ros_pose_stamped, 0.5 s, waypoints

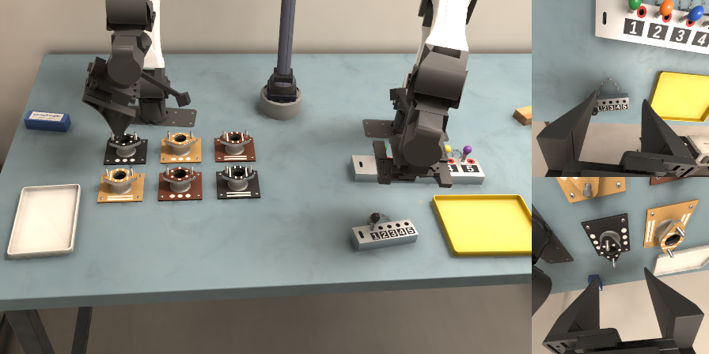R 207 -334 97, 8 -47 -88, 99 15 1, 75. L 331 218 112, -4 2 -100, 2 100 2, 75. Camera 1092 -63 793, -73 3 -68, -2 100 6
right_pose: {position: {x: 0.2074, y: -0.3339, z: 0.0967}, orientation: {x: 0.632, y: 0.736, z: -0.156, w: 0.187}}
right_gripper: {position: 0.0750}
left_pose: {position: {x: 0.3310, y: 0.2180, z: 0.1124}, orientation: {x: -0.010, y: -1.000, z: -0.009, w: 0.022}}
left_gripper: {position: 0.0750}

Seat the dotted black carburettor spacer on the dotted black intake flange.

right_pose: {position: {x: 0.1980, y: -0.3344, z: 0.1077}, orientation: {x: 0.627, y: 0.740, z: -0.168, w: 0.174}}
left_pose: {position: {x: 0.3310, y: 0.2181, z: 0.1124}, orientation: {x: -0.009, y: -1.000, z: -0.009, w: 0.022}}
